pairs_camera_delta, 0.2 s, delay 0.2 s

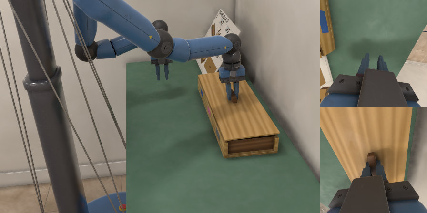R 292 -43 1573, 11 88 47, 99 -13 2, 18. L 11 -136 1771, 7 88 47, -100 9 -3, 26. Base. Camera 825, -7 -88 -47

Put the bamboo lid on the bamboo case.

R: position x=-4 y=+4 z=+2 rotation rx=+0.3 ry=-0.3 rz=+0.5 grip=-17 | L: position x=+0 y=+0 z=+0 | base forward=+0 left=+0 turn_left=+0.0
